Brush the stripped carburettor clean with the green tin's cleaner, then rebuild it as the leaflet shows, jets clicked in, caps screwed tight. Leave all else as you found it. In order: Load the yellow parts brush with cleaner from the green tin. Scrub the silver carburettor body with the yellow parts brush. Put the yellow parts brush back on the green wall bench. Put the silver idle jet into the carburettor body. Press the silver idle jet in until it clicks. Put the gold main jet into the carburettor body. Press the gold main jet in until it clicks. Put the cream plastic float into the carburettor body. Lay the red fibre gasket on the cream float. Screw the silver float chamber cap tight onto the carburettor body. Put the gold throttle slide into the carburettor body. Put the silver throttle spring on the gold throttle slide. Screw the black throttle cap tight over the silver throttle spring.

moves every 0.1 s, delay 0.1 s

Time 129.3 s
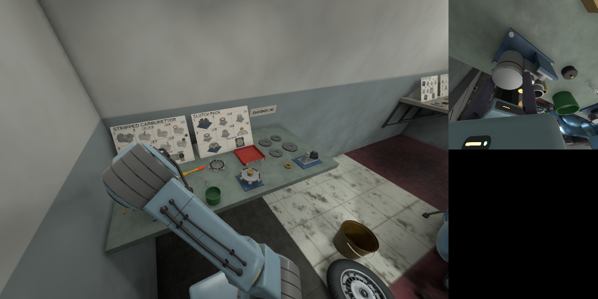C537 R428646361500600500535500593050e465551303

R505500495499524500500
R505500494499524500500
R504500494499524500500
R503500493499525500500
R503500493499525500500
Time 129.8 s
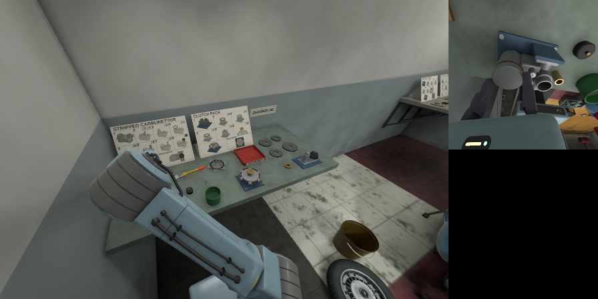C537 R430646360500600501571499571051e462551298

R502501493499521500500
R501501495499512500500
hold
R499501497499501500500
hold
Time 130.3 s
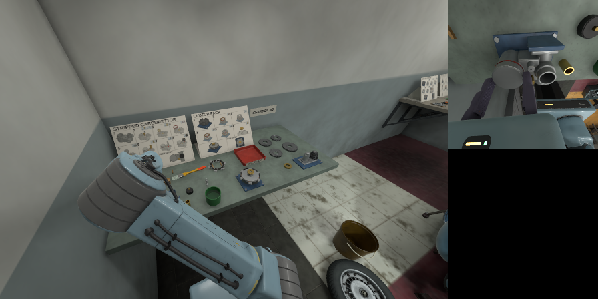C537 R431646359500600500585500552050e460552295

R500500500500500500500
hold
hold
hold
hold
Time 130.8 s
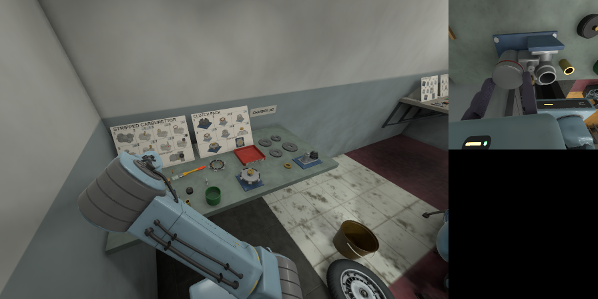C537 R431646359500600500585500552050e460552295

hold
hold
hold
R500500500500500500510
R500500499500500500506
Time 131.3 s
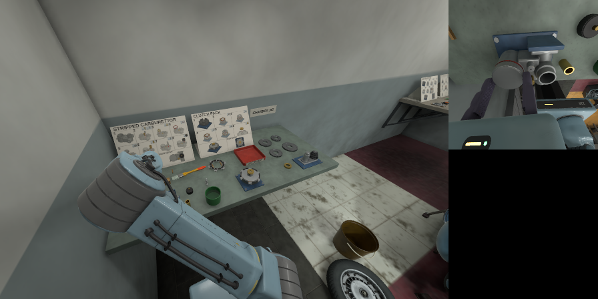C537 R431646359500600500586499552051e460552295

R500501498499500500500
hold
hold
hold
R505488500500497500500
